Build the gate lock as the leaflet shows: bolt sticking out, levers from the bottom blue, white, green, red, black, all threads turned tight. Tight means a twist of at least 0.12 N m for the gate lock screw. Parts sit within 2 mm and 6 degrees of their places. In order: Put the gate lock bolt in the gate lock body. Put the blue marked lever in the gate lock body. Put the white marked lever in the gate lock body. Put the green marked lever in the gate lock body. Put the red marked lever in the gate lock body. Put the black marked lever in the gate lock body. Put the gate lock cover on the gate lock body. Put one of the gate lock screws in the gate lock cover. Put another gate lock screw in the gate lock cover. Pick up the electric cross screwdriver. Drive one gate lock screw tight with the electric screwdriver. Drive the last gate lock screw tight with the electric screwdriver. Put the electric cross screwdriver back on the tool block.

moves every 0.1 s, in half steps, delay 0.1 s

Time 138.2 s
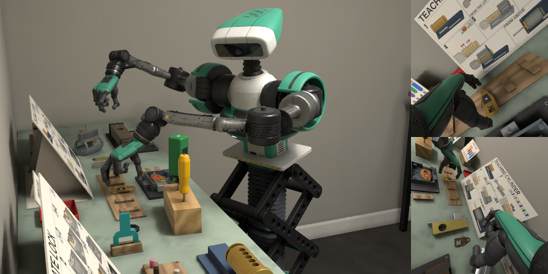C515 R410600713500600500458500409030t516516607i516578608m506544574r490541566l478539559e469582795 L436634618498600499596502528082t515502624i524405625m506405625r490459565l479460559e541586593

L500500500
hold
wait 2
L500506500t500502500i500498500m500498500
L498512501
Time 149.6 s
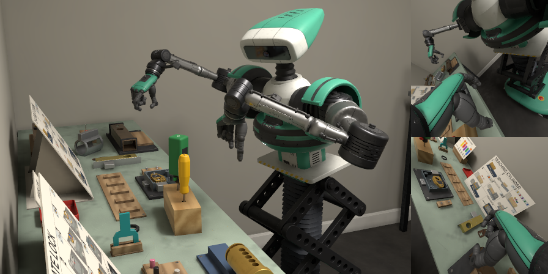C515 R447600716500600500436500423030t516516607i516578608m506544574r490541566l478539559e521583782 L523605596501600508510507401082t515502624i524405625m507404625r490460566l478461560e595586544

B500557453
B500551458
B500542465
B500533472
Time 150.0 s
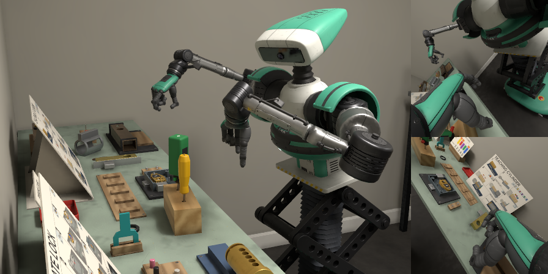C515 R465600713500600500427500432030t516516607i516578608m506544574r490541566l478539559e547583769 L525605584502600508498508400082t515502624i524405625m507404625r490460566l478461560e590586523

B499522481
B499512490
hold
hold
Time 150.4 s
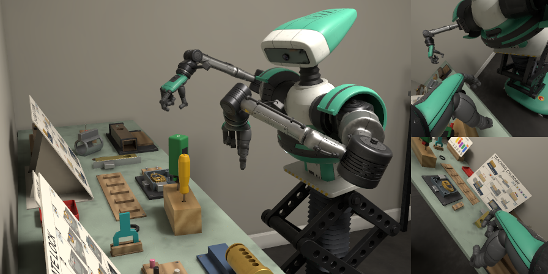C515 R471600711500600500424500435030t516516607i516578608m506544574r490541566l478539559e559583762 L525605580502600508493508401082t515502624i524405625m507404625r490460566l478461560e587586515

hold
hold
hold
hold
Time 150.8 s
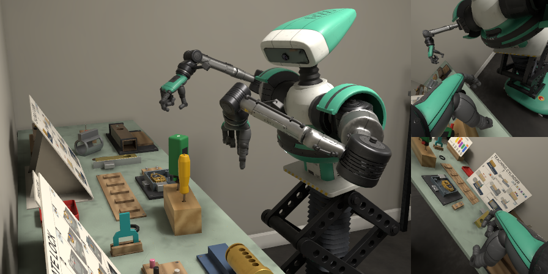C515 R471600712500600500424500435030t516516607i516578608m506544574r490541566l478539559e559583762 L525605581502600507493508401082t515502624i524405625m507404625r490460566l478461560e587586514

hold
L503498490500494500500t500498500i500502500m500501500
L504496474500486500500t500493500i500507500m500506500
L508494444500472500500t500487500i500513500m500512500
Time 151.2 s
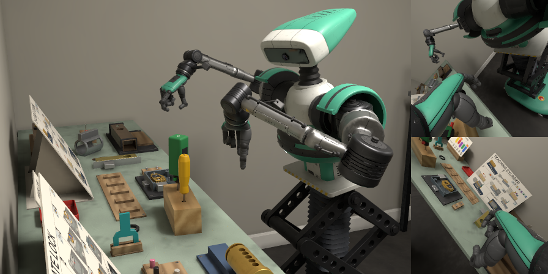C515 R471601712500600500424500435030t516516607i516578608m506544574r490541566l478539559e559583762 L525604580502600507495507400080t515501624i524406625m507405625r490460566l478461560e587586514

L511492421500460500500t500488500i500513500m500512500
L515490402499450502500t500488500i500512500m500512500
L516488393497444500500t500490500i500505500m500511500
L515488387498442499500t500497500i500505500m500505500
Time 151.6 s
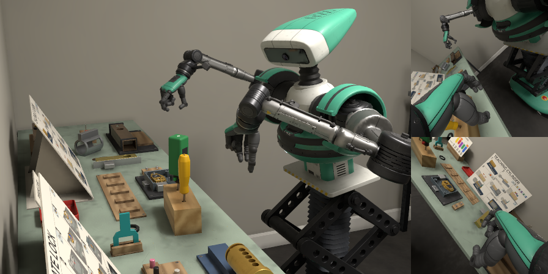C515 R471600712500600500424500435030t516516607i516578608m506544574r490541566l478539559e559583762 L528603563499600507524507403051t515487624i524422625m507419626r490460566l478461560e603583513

L514486386498442499500t500498500i500503500m500504500
L515488385498442499500t500501500i500501500m500501500
L515488385497440500500t500496500i500501500m500504499r500500499l501500499
L516488386498440499500t500499500i500501500m500501500r500499500l501500500
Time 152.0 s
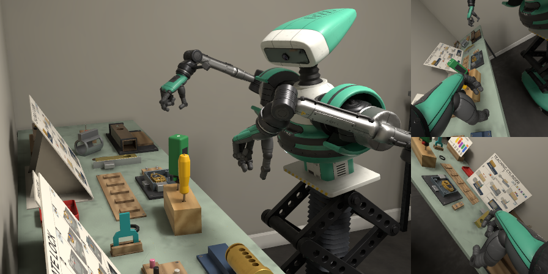C515 R471600712500600500424500435030t516516607i516578608m506544574r490541566l478539559e559583762 L531601540498600506561506421044t515484624i524424625m506425626r490460566l478461560e621579515

L515488387498442499500t500498500m500502500
L514488386498442499500t500494499i500504499m500503499r500500499l500500499
L514488386498442499500t500499500i500501500m500499500r500501500l500500501e526496512
L515486385498440499500r500501500l500500501
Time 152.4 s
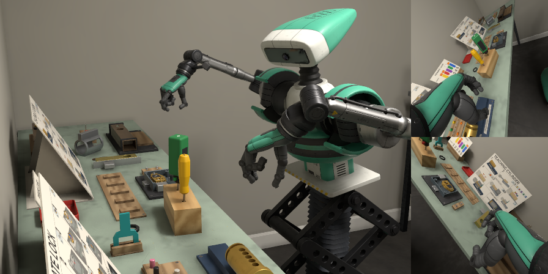C515 R471600712500600500424500435030t516516607i516578608m506544574r490541566l478539559e559583762 L534598517496600504587505452036t515479624i524427625m506428625r490460566l479461559e632575519

L514488386498442499500i500498501m500498501r500500501l500500501
L514494386498440499500i500499500
L511504387498440499500
L508518387497442498500
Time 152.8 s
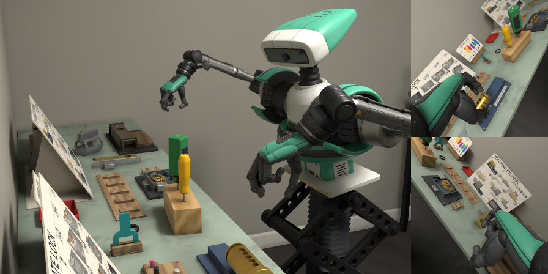C515 R471600712500600500424500435030t516516607i516578608m506544574r490541566l478539559e559583762 L537597494496600502600504491040t515481624i524426625m507426626r490460566l479461560e635575521

L503532391497444498500
L499546396498444499500
L498554397500444497500
L498556397500444497500
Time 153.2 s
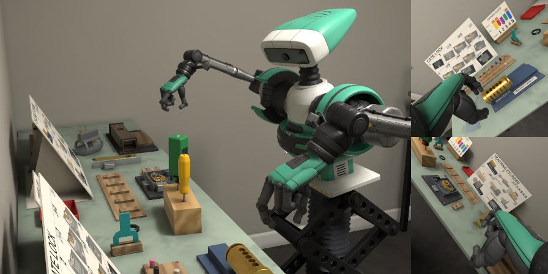C515 R471600712500600500424500435030t516516607i516578608m506544574r490541566l478539559e559583762 L538604472497600501595503530040t515481624i524426625m506426626r490460566l479461560e633575520

L498556397500444497500
L498556397498444499500
L496556400498446499500
L496562410500452497500
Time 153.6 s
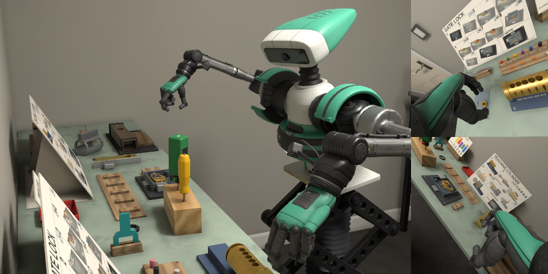C515 R471600712500600500424500435030t516516607i516578608m506544574r490541566l478539559e559583762 L539615451499600500577501564040t515481624i524426625m506426626r490460566l479461560e626578517

L496570428500462497500
L496574455498476499500
L496570478498488499500
L498554493
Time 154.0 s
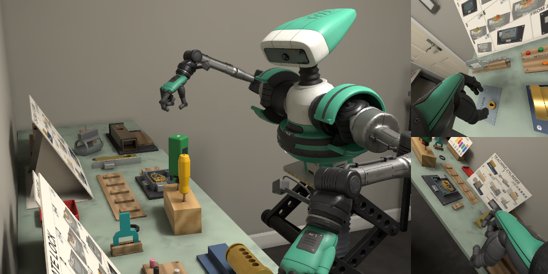C515 R471600712500600500424500435030t516516607i516578608m506544574r490541566l478539559e559583762 L539628438500600501560500580040t515481624i524426625m506426626r490460566l479461560e617583514

L497534500
L499514502
hold
hold
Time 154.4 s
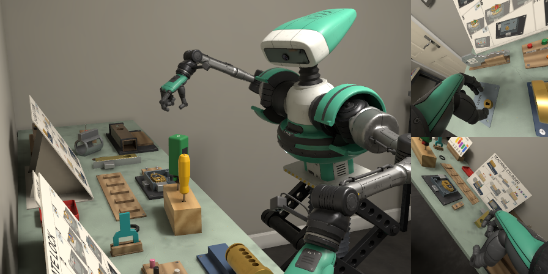C515 R471600712500600500424500435030t516516607i516578608m506544574r490541566l478539559e559583762 L538634438500600500560500580040t515481624i524426625m506426626r490460566l479461560e616585514

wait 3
L499500502
hold
hold
L500500500
hold
hold
L500508503
